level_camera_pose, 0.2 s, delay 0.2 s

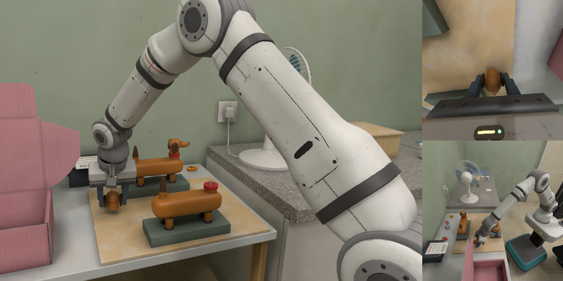R -240 396 794, -12 94 33, -94 0 -33, 47. Camera 445, 1 26 96, 100 -5 0
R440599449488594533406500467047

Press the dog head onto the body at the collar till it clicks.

R455585446500594535400500502037
